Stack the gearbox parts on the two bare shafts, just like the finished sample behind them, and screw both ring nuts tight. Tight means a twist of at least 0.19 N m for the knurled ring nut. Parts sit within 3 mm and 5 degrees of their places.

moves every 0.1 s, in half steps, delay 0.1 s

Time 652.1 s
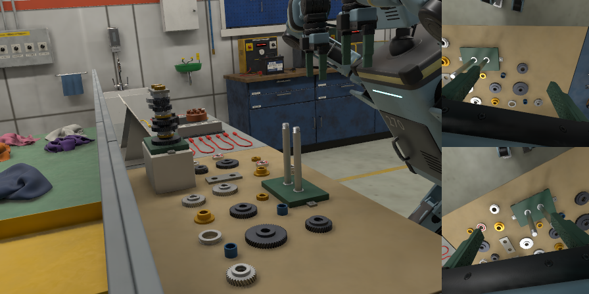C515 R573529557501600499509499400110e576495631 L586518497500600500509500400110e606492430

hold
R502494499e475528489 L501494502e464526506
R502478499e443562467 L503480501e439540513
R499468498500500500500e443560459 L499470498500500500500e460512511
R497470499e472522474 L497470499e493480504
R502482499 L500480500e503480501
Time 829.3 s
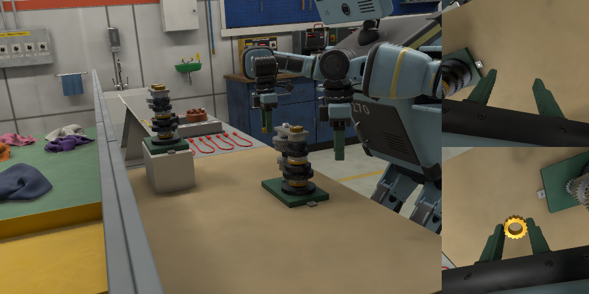C515 R536572580500600501522501402036e535515659 L569569477500600501477501403060e633528438

R515446407498470501500e500466409 L499508498
R515446407498468501500e504472409 L500502500
R515446407500468500500
R515452412500470500500
R513460420498474501500
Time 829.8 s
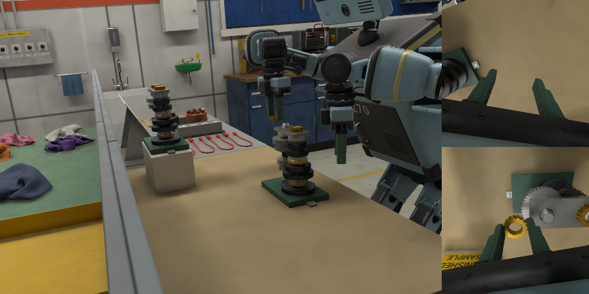C515 R541557554500600501550500413036e535507633 L569571477500600500478500402060e634530438

R510472440498480501500
R506488465500486500500
R503500485500492500500
hold
hold
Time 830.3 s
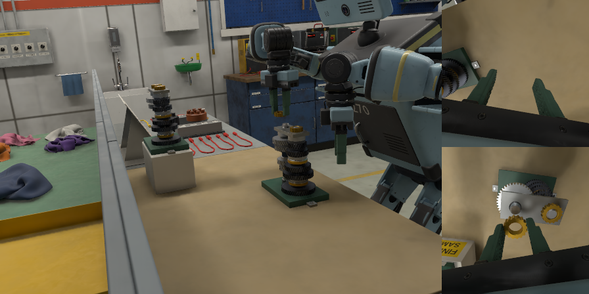C515 R543553543500600500562500421036e538505619 L569571477500600500478500402060e634530438

hold
hold
R509508504
R518518508
R517526509
R513526507
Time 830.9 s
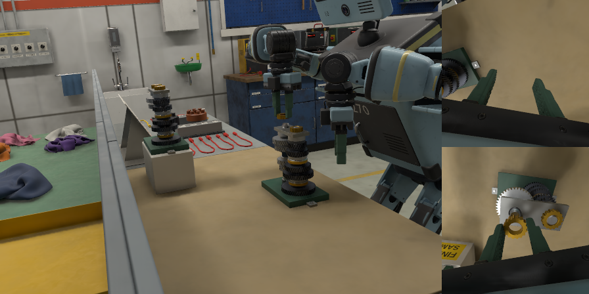C515 R545556544500600500561500421036e537506620 L569571477500600500478500402060e634530438

R506522503e498504501
R503518501e498502505
R500512500
R500510500
hold
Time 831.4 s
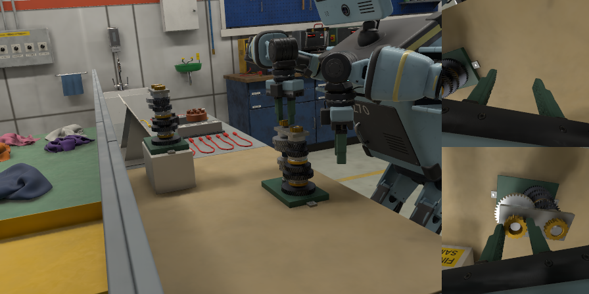C515 R546561545500600500561500421036e537508621 L570570477500600500478500402060e634530438

hold
R499504498500522500500
R499504498500548500500
R499504498498574501500
R499504498498594501500e507480501
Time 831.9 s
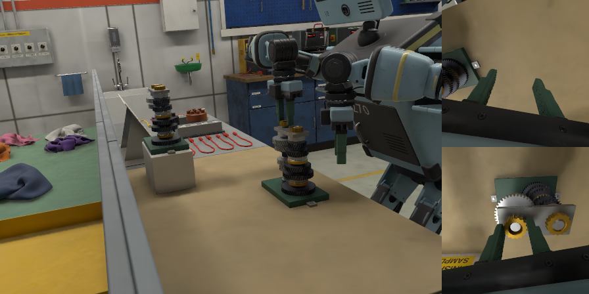C515 R547561545500600500541500409036e537507621 L570571477500600500478500402060e634530438

R497504499500604500500
R497504499498608501500
R497504499498606501500e511474499
R497504499498606501500
R497504499499606503500
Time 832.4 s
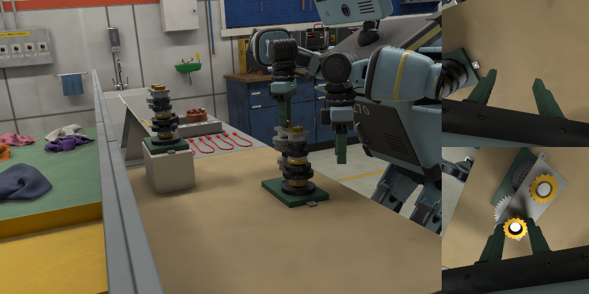C515 R547561545501600500447500415036e539502621 L570570477500600500478500402060e634530438

R497504499499606503500
R497504499498606501500e515470498
R498504501499606503500
R497504502499608503500
R497504502501606502500
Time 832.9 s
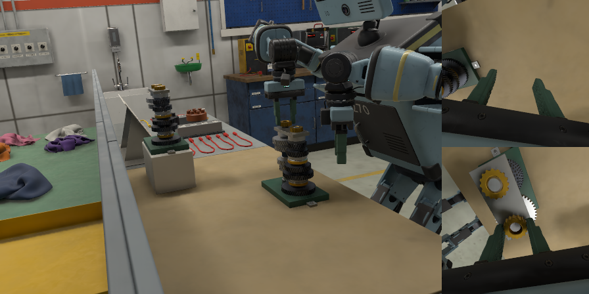C515 R547561545501600500400501497036e543494620 L570571477500600500478500402060e634529438

R497504502501606502500e522468495
R497504502501608502500
R497504502501606502500
R497504502501606502500
R497504502501606502500e530466488
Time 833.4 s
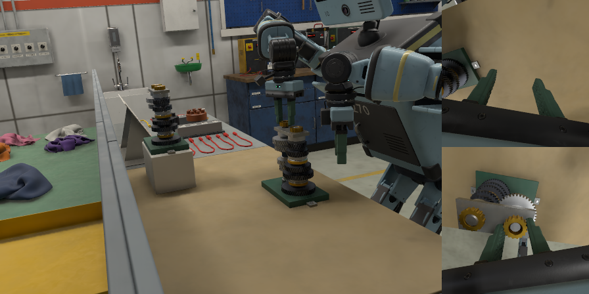C515 R547561544501600499444501583036e548487619 L570571477500600500478500402060e634530438

R495504503501606502500
R495504503501604502500e524476489
R495504503501602502500e512488493
R497504502501602502500e503498496
R497504502501600502500e505496497
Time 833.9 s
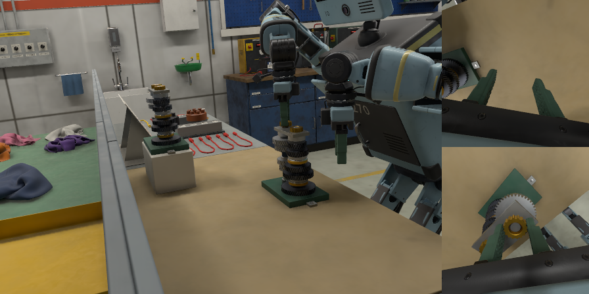C515 R547561544501600499536500593036e554480617 L570571477500600500478500402060e634530438

R497504502501600502500e507494496
R495504503501600502500
R495504503501572502500
R495502503501532502500
hold
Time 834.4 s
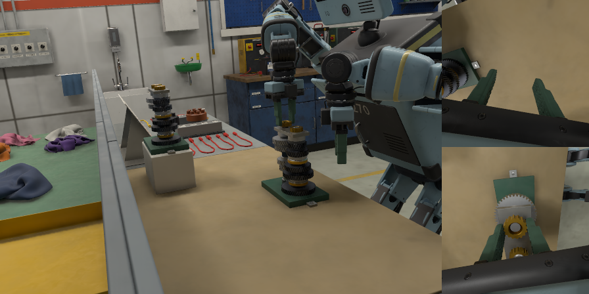C515 R547561544500600499591500540036e557478616 L570571477500600500478500402060e634530438

hold
R497504502503476501510e477522508
R497504502503450501500e455544518
R498502501500424500500e453548519
R500498500500404500500
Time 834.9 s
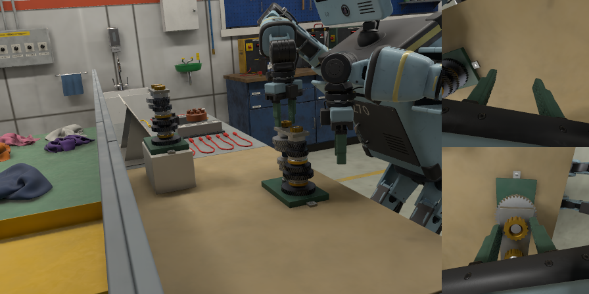C515 R546561545500600500579500561046e552482617 L569571477500600500478500402060e634530438

R502500499500396500500
R501502497500394500500
R500500500500394500500
R500500500500394500500
R500500500500392500500
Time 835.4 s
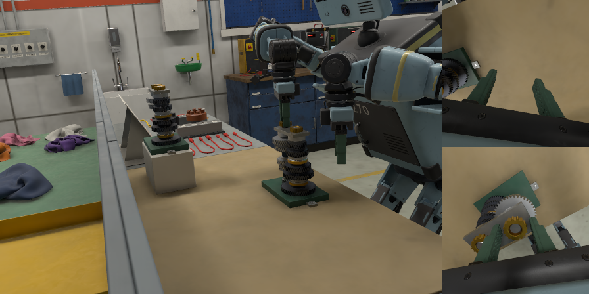C515 R546561545500600500492500600046e544492620 L569571477500600500478500402060e634530438

R500500500502392499500e487524501
R500500500502392499500
R502502499500392500500
R499500498500394500500
R500500500500392500500
